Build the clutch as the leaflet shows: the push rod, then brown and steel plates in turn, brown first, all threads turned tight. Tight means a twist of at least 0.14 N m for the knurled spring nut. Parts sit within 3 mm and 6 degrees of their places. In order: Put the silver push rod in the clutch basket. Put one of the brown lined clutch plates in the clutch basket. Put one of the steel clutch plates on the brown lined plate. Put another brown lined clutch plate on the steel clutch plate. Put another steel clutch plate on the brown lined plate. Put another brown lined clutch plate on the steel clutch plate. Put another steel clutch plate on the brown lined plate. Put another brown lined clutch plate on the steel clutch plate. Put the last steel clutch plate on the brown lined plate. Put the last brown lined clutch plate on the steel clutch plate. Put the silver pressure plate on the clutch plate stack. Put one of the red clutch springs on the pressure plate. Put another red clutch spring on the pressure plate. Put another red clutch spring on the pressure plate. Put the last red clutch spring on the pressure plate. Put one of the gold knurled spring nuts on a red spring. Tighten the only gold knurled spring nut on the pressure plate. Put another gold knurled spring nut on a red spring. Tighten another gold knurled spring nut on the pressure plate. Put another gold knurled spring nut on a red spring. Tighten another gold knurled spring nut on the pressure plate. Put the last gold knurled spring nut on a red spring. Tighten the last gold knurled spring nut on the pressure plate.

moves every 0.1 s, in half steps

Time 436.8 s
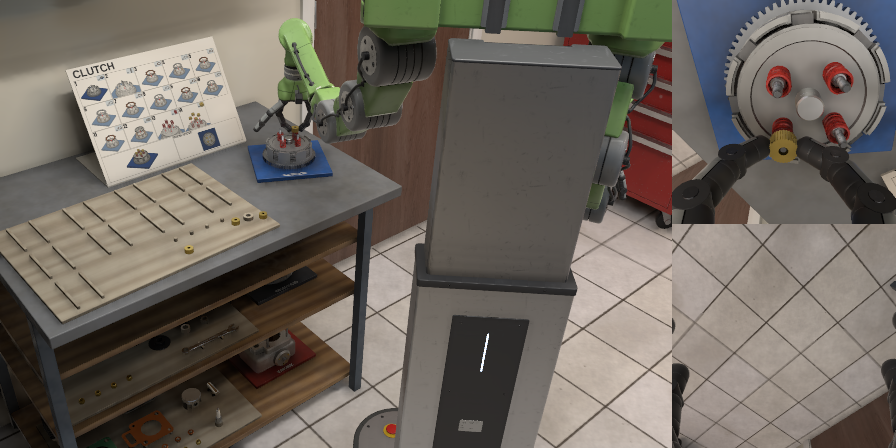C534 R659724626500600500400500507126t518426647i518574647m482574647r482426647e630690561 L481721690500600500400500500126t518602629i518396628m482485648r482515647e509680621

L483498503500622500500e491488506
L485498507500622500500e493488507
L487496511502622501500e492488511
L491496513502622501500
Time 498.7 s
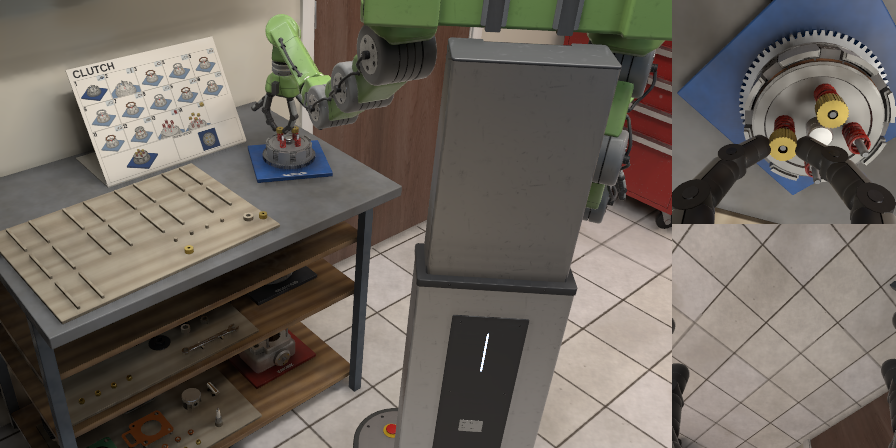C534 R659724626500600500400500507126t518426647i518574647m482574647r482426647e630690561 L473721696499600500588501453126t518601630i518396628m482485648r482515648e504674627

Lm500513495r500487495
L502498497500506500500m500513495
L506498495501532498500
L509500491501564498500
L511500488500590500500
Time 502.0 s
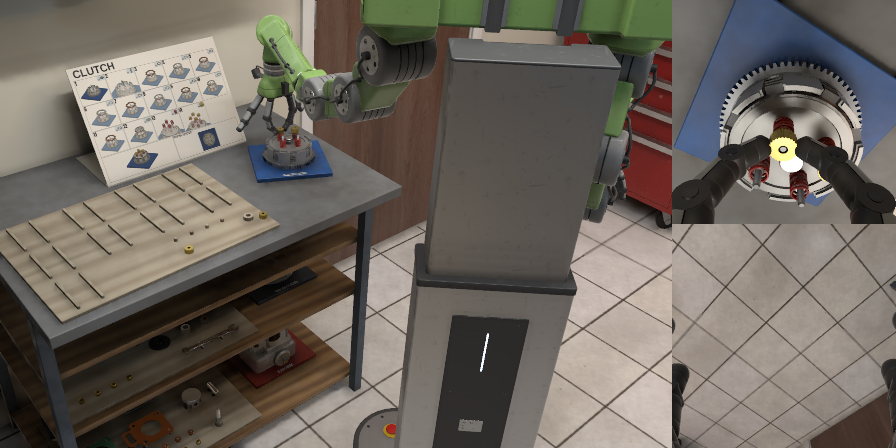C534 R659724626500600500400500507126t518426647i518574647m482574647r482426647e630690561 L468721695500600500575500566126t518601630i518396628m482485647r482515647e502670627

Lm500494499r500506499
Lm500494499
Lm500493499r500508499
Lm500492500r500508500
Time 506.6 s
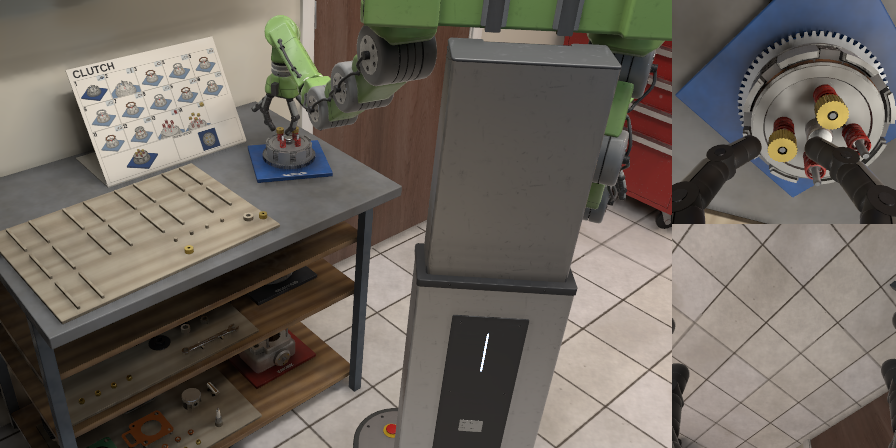C534 R659724626500600500400500507126t518426647i518574647m482574647r482426647e630690561 L473721696500600501588500453126t518601629i518396628m482478648r482522647e504675626

Lm500509499r500491499
Lr500493499
Lm500505499
Lm500508498r500494499
Lm500511497r500492498
Lm500512496r500490497
Lm500513495r500488496
Lm500513495r500487495
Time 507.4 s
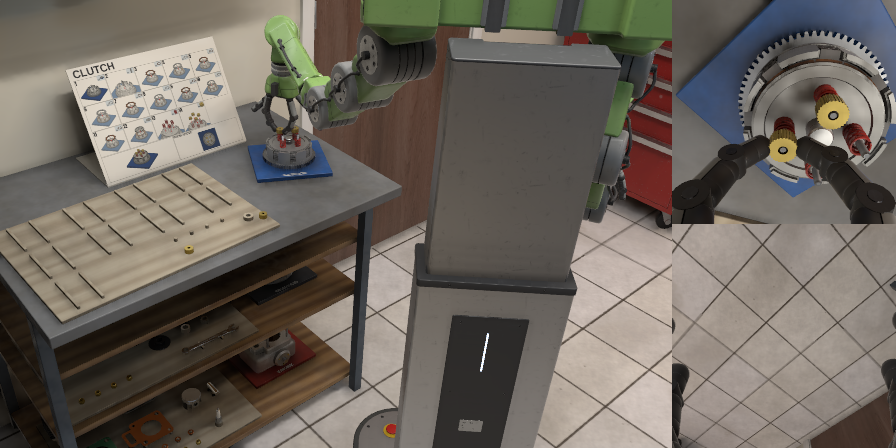C534 R659724626500600500400500507126t518426647i518574647m482574647r482426647e630690561 L473721696500600501588500452126t518601630i518396628m482485648r482515648e504675626

L502498497500506500500
L505496496499532502500
L510496493499564502500
L511496488500590500500
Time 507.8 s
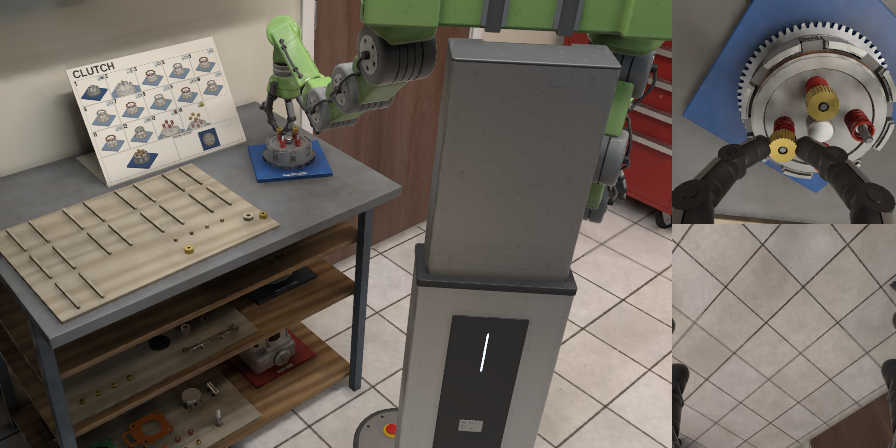C534 R659724626500600500400500507126t518426647i518574647m482574647r482426647e630690561 L474721695500600500575500434126t518601630i518396628m482485647r482515647e505675626

L511496485500606500500
L507496483500612500500
L506498482500614500500
L501496481500616500500
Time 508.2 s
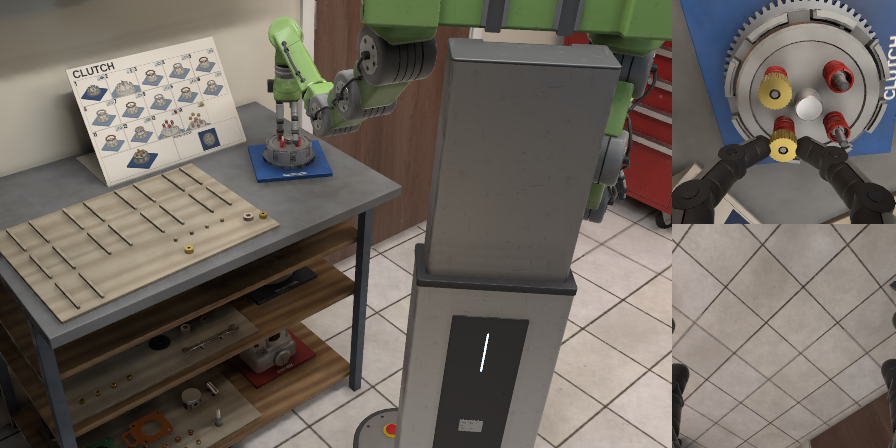C534 R659724626500600500400500507126t518426647i518574647m482574647r482426647e630690561 L475721692500600501498501400126t518601630i518396628m482485647r482515647e506678624

L499496482499616502500
L496496482499616502500
L492498484500614500500
L488498486500614500500
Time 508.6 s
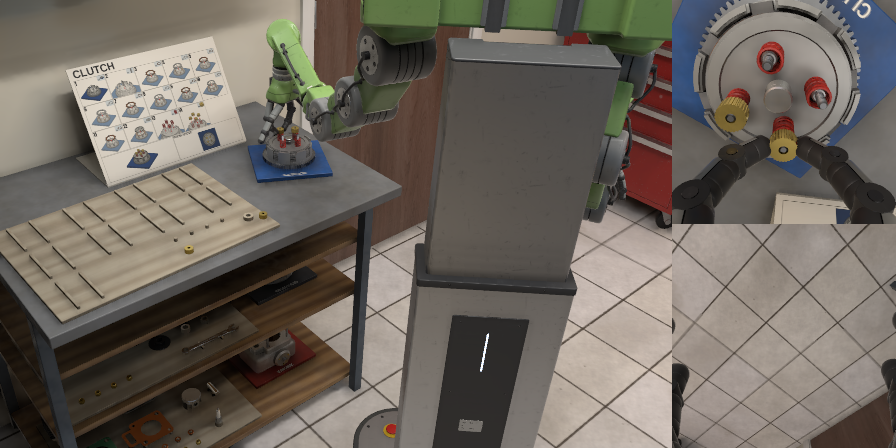C534 R659724626500600500400500507126t518426647i518574647m482574647r482426647e630690561 L474721689500600501426501433126t518601630i518396628m482485647r482515648e506679621

L487496488500614500500e493502500
L486496492499616502500e494500501
L484496495499616502500e493496502
L484496498500616500500e492490504
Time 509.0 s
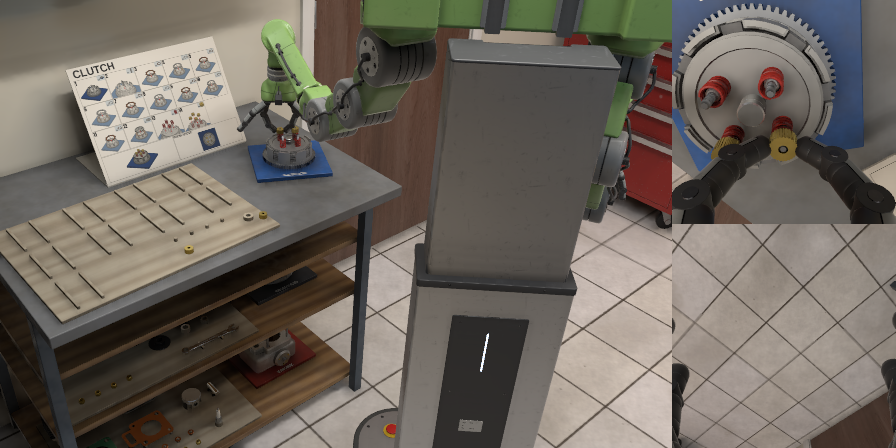C534 R659724626500600500400500507126t518426647i518574647m482574647r482426647e630690561 L470721687500600500400500509126t518601630i518396628m482485647r482515648e504679621

L484496501500614500500e492488504
L486496505500614500500e493486507
L489496509502614501500e493486510
L492496511502614501500e495486511
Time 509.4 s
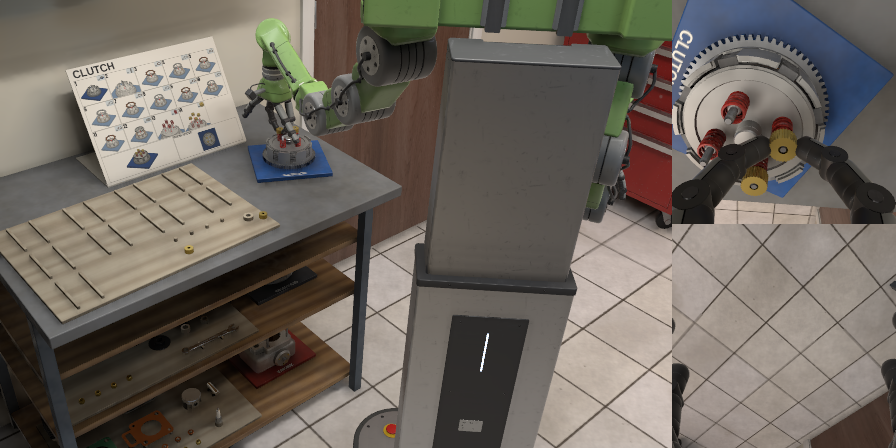C534 R659724626500600500400500507126t518426647i518574647m482574647r482426647e630690561 L467721689500600500438500579126t518601630i518396628m482485647r482515647e502677622

L493496512502614501500e493486512
L497496515500614500500e496484512
L499496514500614500500e498484513
L504496515500614500500e499486512
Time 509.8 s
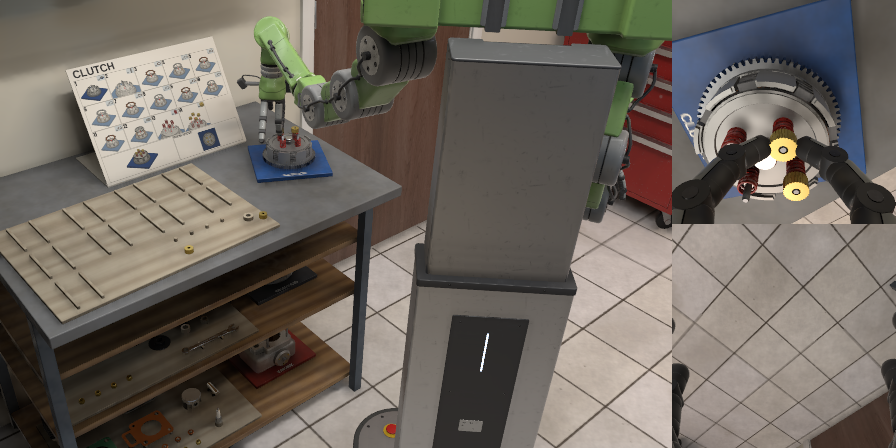C534 R659724626500600500400500507126t518426647i518574647m482574647r482426647e630690561 L466721693500600499515501599126t518601630i518396628m482485647r482515647e501673625

L507496515503614500500
L509496511503602500500
L509496509500584500500
L506496505500548500500
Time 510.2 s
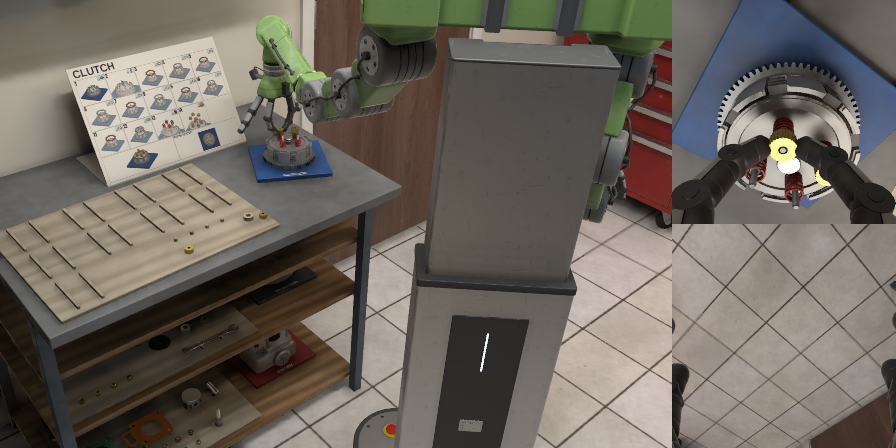C534 R659724626500600500400500507126t518426647i518574647m482574647r482426647e630690561 L468721695500600499573501568126t518601630i518396628m482485647r482515647e501671627

L503496500500518500500
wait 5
L501494498
hold
hold
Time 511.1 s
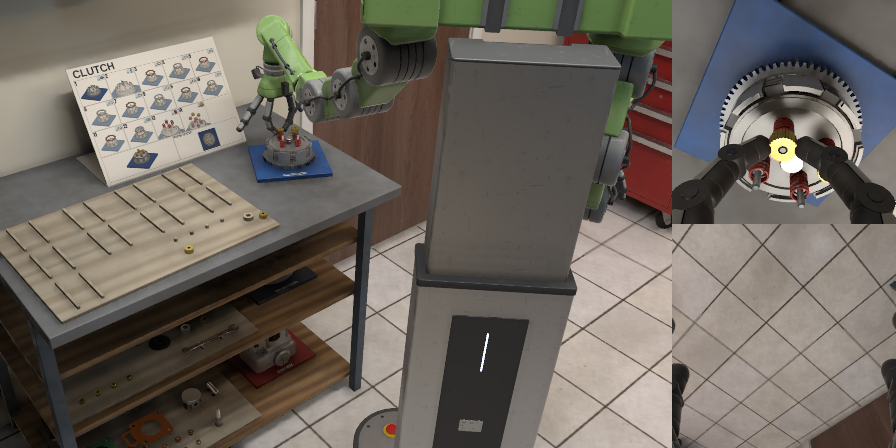C534 R659724626500600500400500507126t518426647i518574647m482574647r482426647e630690561 L468721695500600500575500566126t518601630i518396628m482485648r482515647e501671627

Lm500498500r500502500
Lm500493500r500507500
Lm500494499r500506499
Lm500494499r500506499
Lm500492500r500508500
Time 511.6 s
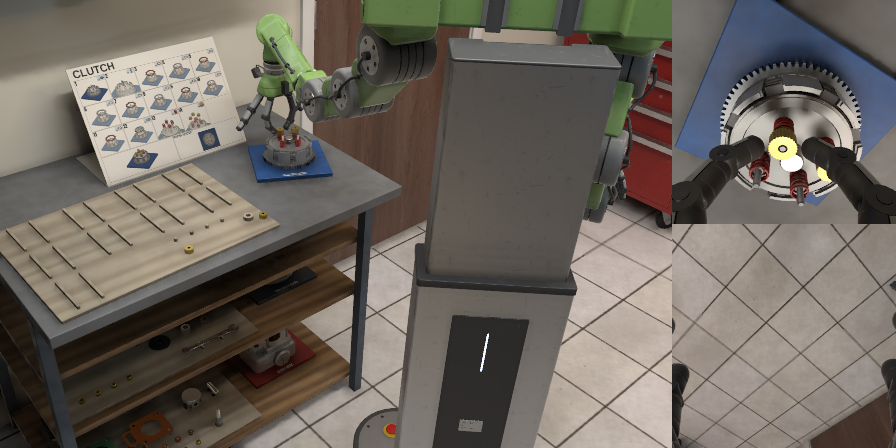C534 R659724626500600500400500507126t518426647i518574647m482574647r482426647e630690561 L468721695500600500575500566126t518601630i518396628m482479647r482521647e501671627

Lm500493500r500507500
hold
hold
hold
hold
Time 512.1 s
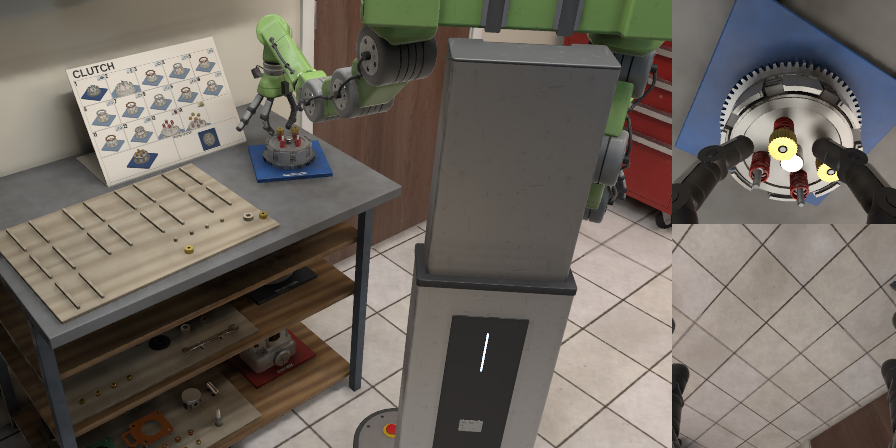C534 R659724626500600500400500507126t518426647i518574647m482574647r482426647e630690561 L468721695500600500575500566126t518601629i518396628m482472647r482528647e501671627

hold
hold
L502500497
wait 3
L500486497502494501500
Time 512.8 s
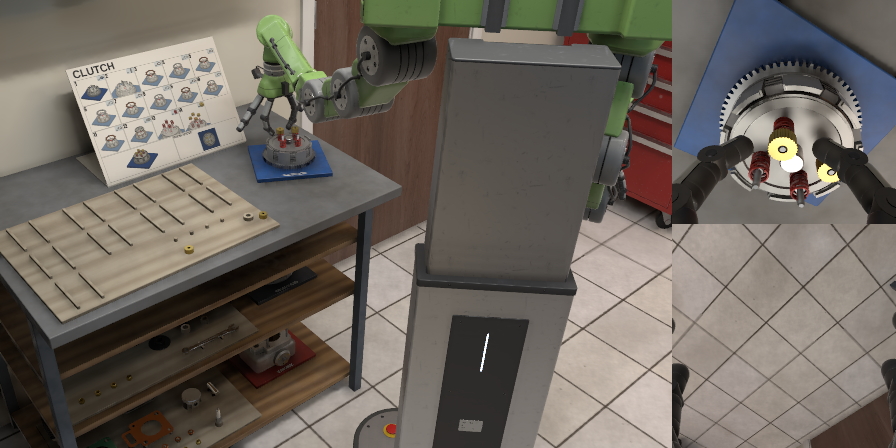C534 R659724626500600500400500507126t518426647i518574647m482574647r482426647e630690561 L468721695500600500575500567126t518601629i518396628m482472647r482528647e502671627

L500476497502484501500
L498480493500464500500
L495490489500442500500
L495496486500414500500
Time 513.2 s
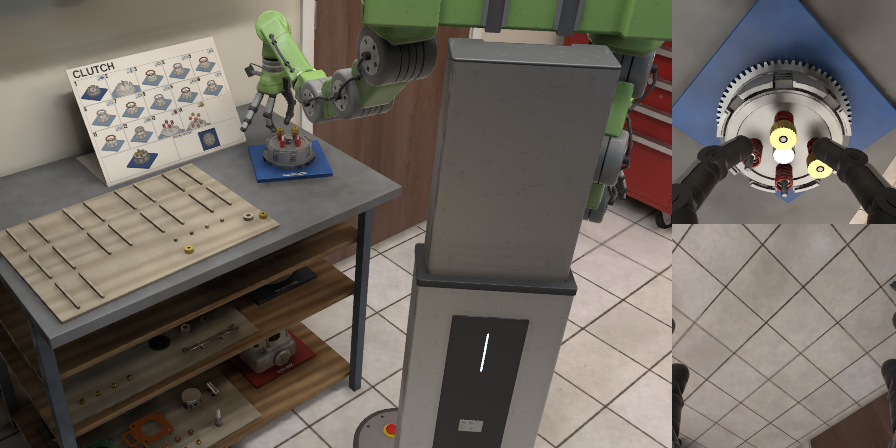C534 R659724626500600500400500507126t518426647i518574647m482574647r482426647e630690561 L467718694499600500550500586126t518601629i518396628m482472647r482528647e501671627

L496498482500394500500
L500498480500384500500
L502498480500382500500
L507498480500380500500
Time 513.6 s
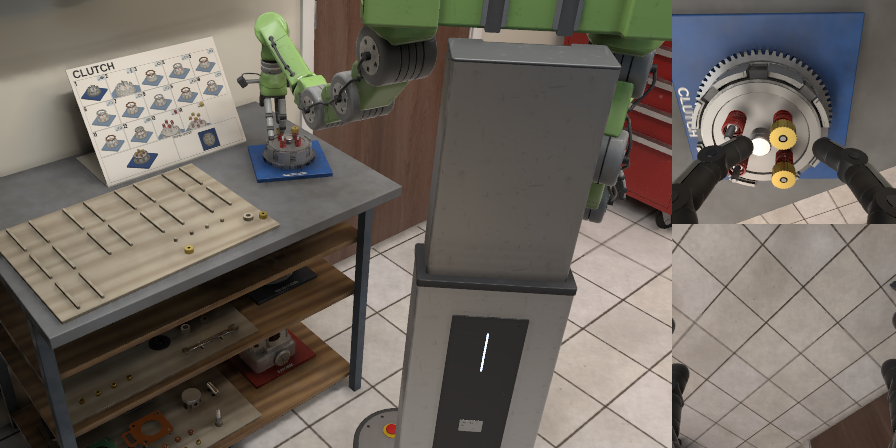C534 R659724626500600500400500507126t518426647i518574647m482574647r482426647e630690561 L466718691500600500471500596126t518601629i518396628m482472647r482528647e501674624

L509498481500380500500
L513498485500382500500
L517500487500382500500
L517498490500382500500
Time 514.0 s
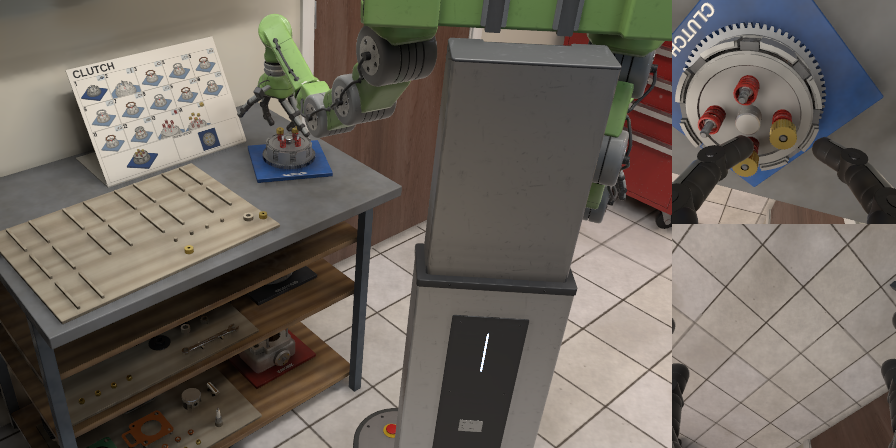C534 R659724626500600500400500507126t518426647i518574647m482574647r482426647e630690561 L469718688499600500409499541126t518601629i518396628m482472647r482528647e503677622

L517498493500380500500
L520498497501380498500
L520498500501384498500
L516500502498396499500
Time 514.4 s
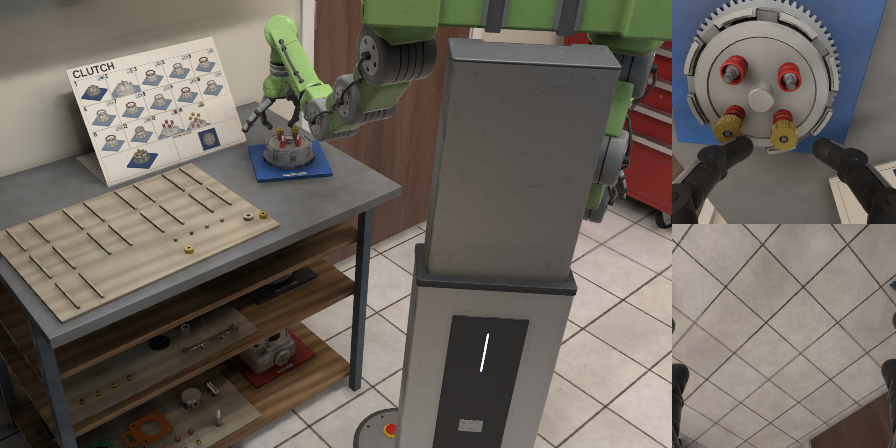C534 R659724626500600500400500507126t518426647i518574647m482574647r482426647e630690561 L473718688500600500408500460126t518601629i518396628m482472647r482528647e505679621

L512502504498414499500
L508512503500448500500
L504516501
L502512497
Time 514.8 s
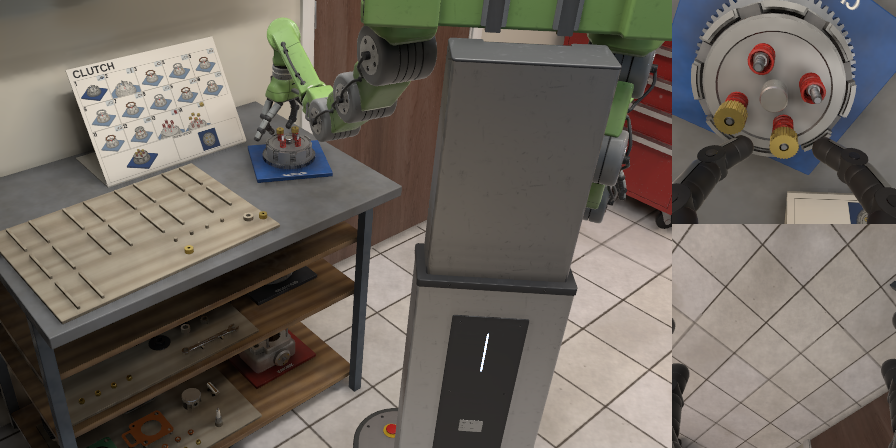C534 R659724626500600500400500507126t518426647i518574647m482574647r482426647e630690561 L474721689500600500425500434126t518601629i518396628m482472647r482528647e505680622

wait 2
L501498498
hold
Lm500509500r500491500
Lm500508501r500493501
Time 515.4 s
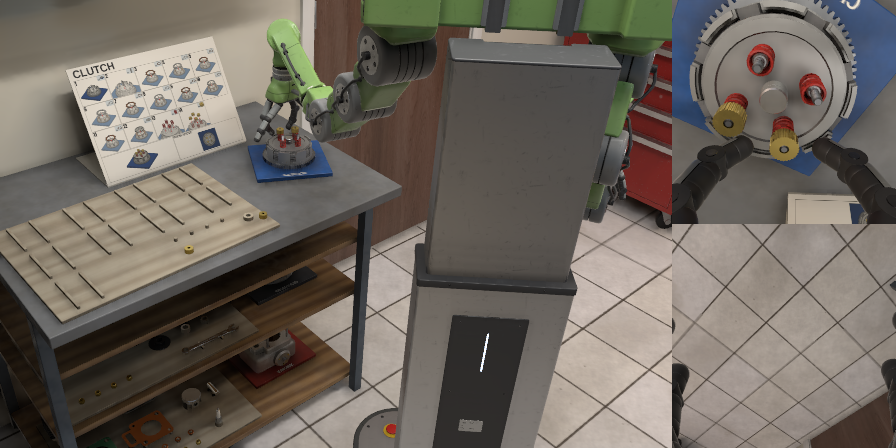C534 R659724626500600500400500507126t518426647i518574647m482574647r482426647e630690561 L474721689500600500425500434126t518601629i518396628m482473647r482526647e506680622

Lm500508501r500492501
Lm500509500r500491500
Lm500508499r500492499
hold
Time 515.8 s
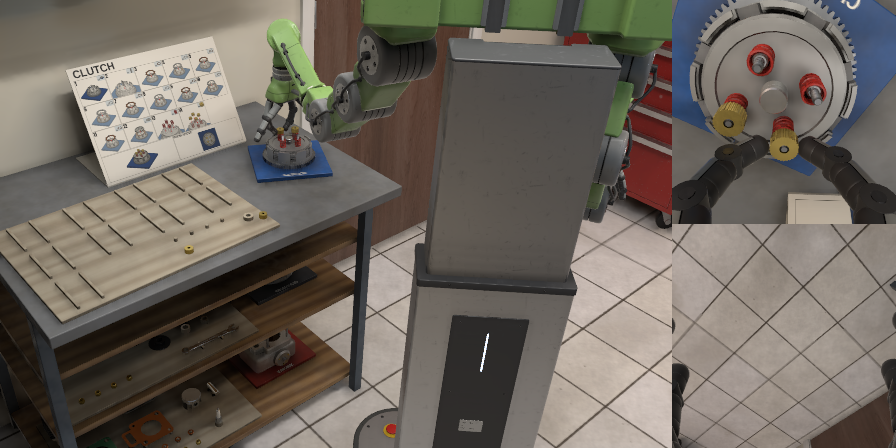C534 R659724626500600500400500507126t518426647i518574647m482574647r482426647e630690561 L474721689500600500425500434126t518601630i518396628m482482648r482517648e506680621

Lm500504499r500494498
Lm500506498r500491497
Lm500509497r500488496
Lm500511497r500487496
Lm500513496r500487495
Lm500513495r500487495
Lm500513495
L501498498500504500500
L496498495500532500500
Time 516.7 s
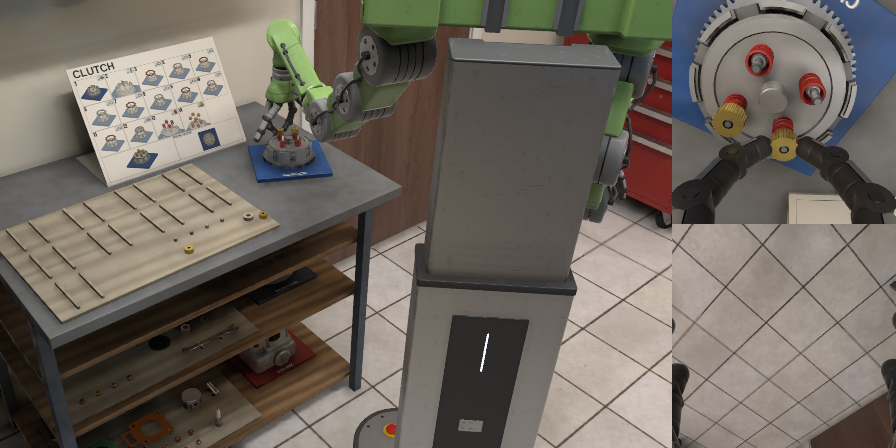C534 R659724626500600500400500507126t518426647i518574647m482574647r482426647e630690561 L474721689500600500423500436126t518601630i518396628m482485647r482516647e505680622

L493498493501566498500
L489498492501596498500
L485498494500612500500
L482498497500620500500
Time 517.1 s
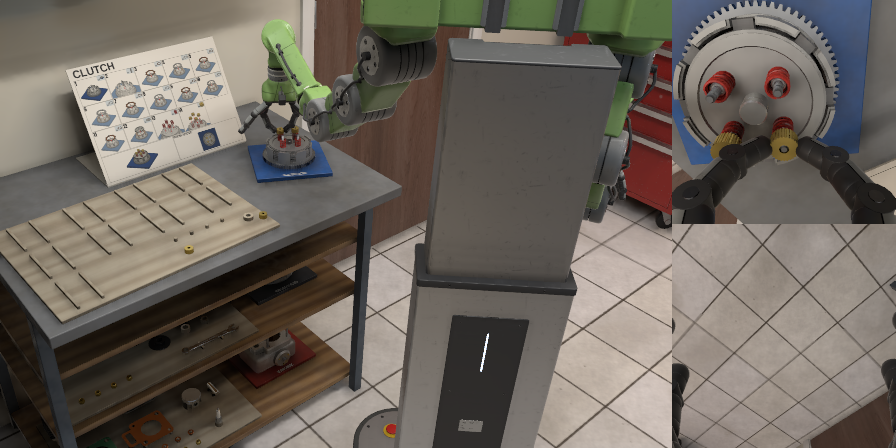C534 R659724626500600500400500507126t518426647i518574647m482574647r482426647e630690561 L471721687501600500400501500126t518601630i518396628m482485647r482516647e504679621

L483498500502622501500
L484498505502622501500
L486498509502622501500
L489498512500620500500
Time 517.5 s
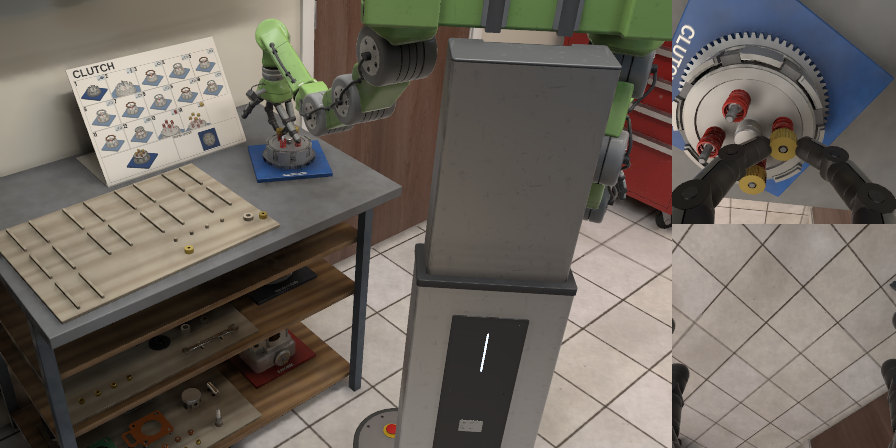C534 R659724626500600500400500507126t518426647i518574647m482574647r482426647e630690561 L468721689501600500428501569126t518601630i518396628m482485647r482515647e502677622

L492498514502620501500
L497498515502620501500
L495496514502618501500m500504499r500497499
L496496512502608501500m500506498r500496499
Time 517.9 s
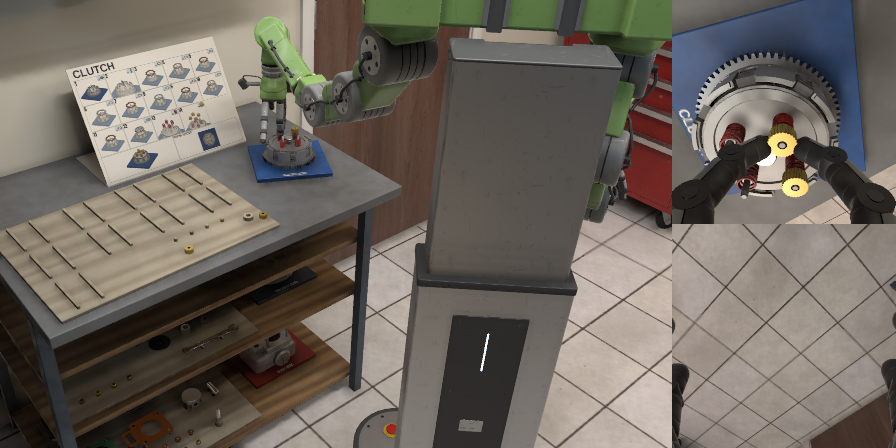C534 R659725626500600500400500507126t518426647i518574647m482574647r482426647e630690561 L467721693501600499514501599126t518601630i518396628m482484648r482515647e501673625

L499498512502590501500m500508497r500495499
L500498507502554501500m500510496r500493498
Lm500512496r500490497
Lm500513495r500488496
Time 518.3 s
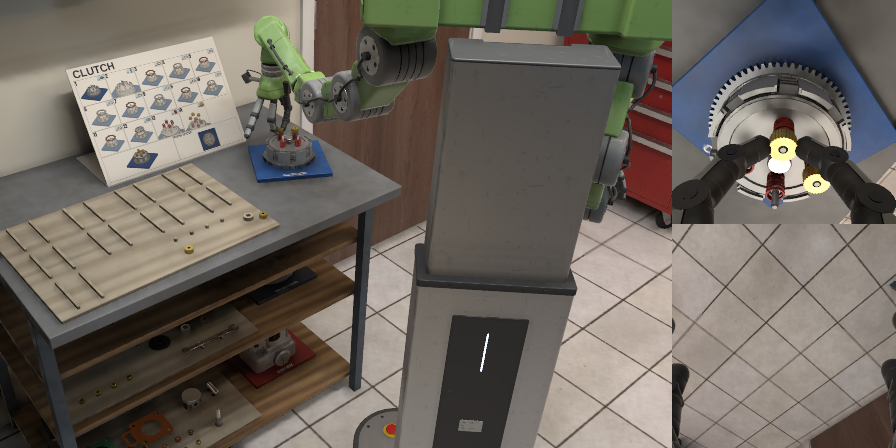C534 R659724626500600500400500507126t518426647i518574647m482574647r482426647e630690561 L467721694501600500545500589126t518601630i518396628m482485647r482515647e501671626

hold
Lm500492500r500508500
Lm500494499r500506499
hold
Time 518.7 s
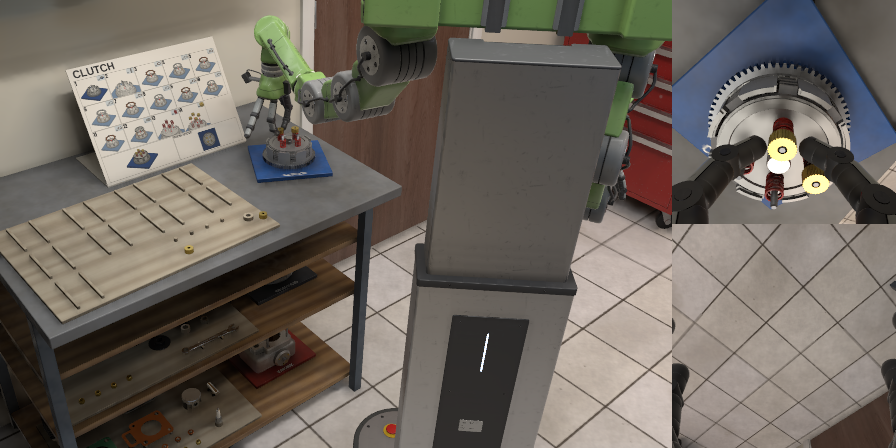C534 R659724626500600500400500507126t518426647i518574647m482574647r482426647e630690561 L467721694500600500545500589126t518601630i518396628m482480647r482519647e501671626

Lm500493499r500508499
Lm500492500r500508500
Lm500494500
L502498497
